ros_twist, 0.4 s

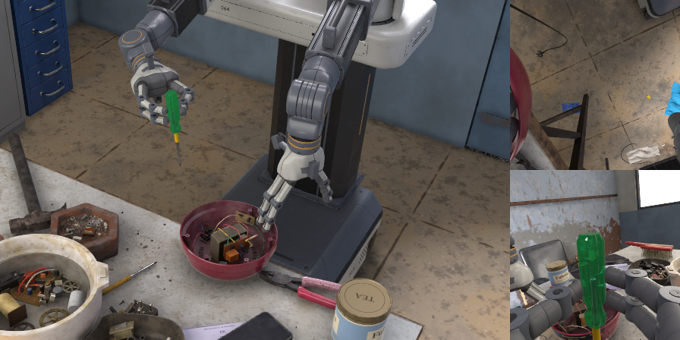R 692 34 993, 63 78 -2, 77 -63 -11, 15, tips 0 -17 145, 12 15 146, -12 15 146. L 646 289 840, -1 1 -100, -89 46 1, 126, tips 0 75 145, 12 -75 146, -12 -77 146. Camera 1684 701 1753, -72 -35 -60, -48 88 6

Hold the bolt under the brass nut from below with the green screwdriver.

right_twist: {linear: {x: -0.121, y: -0.170, z: -0.075}, angular: {x: 0.36, y: 0.51, z: 0.07}}
right_gripper: {position: 0.000}
right_thumb: {thumb_x: 0.000, thumb_y: 0.000, thumb_z: 0.000}
right_index: {index_x: 0.000, index_y: 0.000, index_z: 0.000}
right_middle: {middle_x: 0.000, middle_y: 0.000, middle_z: 0.000}
left_twist: {linear: {x: -0.011, y: 0.002, z: 0.001}, angular: {x: 0.00, y: 0.00, z: 0.00}}
left_gripper: {position: 0.126}
left_thumb: {thumb_x: 0.000, thumb_y: 0.000, thumb_z: 0.000}
left_index: {index_x: 0.000, index_y: 0.003, index_z: -0.001}
left_middle: {middle_x: 0.000, middle_y: 0.004, middle_z: 0.002}
